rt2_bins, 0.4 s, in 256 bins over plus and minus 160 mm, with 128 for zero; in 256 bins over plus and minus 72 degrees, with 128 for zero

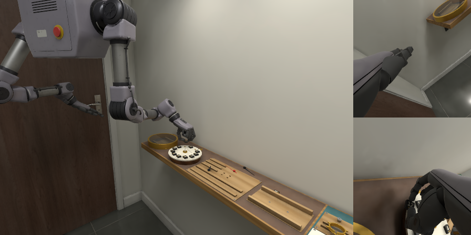R 317 -398 42, -12 -8 -99, 14 -99 6, 5, tips 15 31 108, 22 58 110, 5 44 63, -12 42 57, -28 39 51. L 242 240 108, 0 0 -100, -82 57 -1, 29, tips 56 -104 75, 30 -143 96, 5 -153 102, -20 -145 97, -44 -123 85. Base. Camera -623 -716 466, 89 36 -28, 37 -93 0

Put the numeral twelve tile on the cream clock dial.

0 104 91 129 128 127 176 255 128 128 128 128 128 128 128 129 128 128 129 127 128 128 128 128 128 128 128 128 128 178 128 128 128 128 128 128 128 128 128 128 128 128 128 128 128 128 128 128
